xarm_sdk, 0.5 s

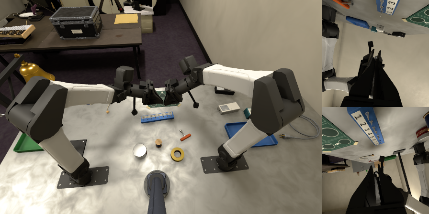R 332 -72 912, 1 81 -59, -100 5 5, 12. L 334 -46 924, -8 -97 -24, 100 -6 -6, 6. Camera -86 -7 1437, 60 -6 -80, -9 -100 0
right.set_servo_cartesian([332.1, -72.1, 912.2, 175.2, 53.9, -96.8])
right.set_gripper_position(134)
left.set_servo_cartesian([334.2, -45.7, 924.3, -165.3, 75.5, 100.8])
left.set_gripper_position(69)

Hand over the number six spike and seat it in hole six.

right.set_servo_cartesian([324.2, -99.6, 920.7, 174.0, 43.8, -117.4])
left.set_servo_cartesian([321.9, -24.5, 891.9, -177.8, 60.7, 95.7])
left.set_gripper_position(51)
